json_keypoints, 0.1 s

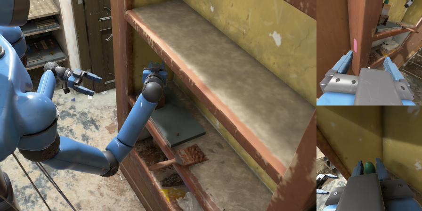R 625 97 1375, 52 83 -18, 85 -53 0, 39. L 416 326 1163, 72 -65 -24, -67 -75 0, 94. Base. Camera 54 -920 2235, 37 63 -68, 88 -47 4
{"right": {"points": [562.1, -3.2, 1397.2, 599.5, 112.6, 1375.3, 649.7, 81.2, 1375.6]}, "left": {"points": [329.3, 403.3, 1192.0, 378.3, 283.3, 1162.9, 454.1, 368.4, 1162.9]}, "base": [0.0, 0.0, 0.000]}

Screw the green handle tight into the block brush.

{"right": {"points": [595.8, -14.5, 1396.0, 589.5, 107.0, 1374.1, 647.6, 95.5, 1373.7]}, "left": {"points": [329.8, 403.6, 1191.7, 378.8, 283.6, 1162.5, 454.6, 368.7, 1162.5]}}
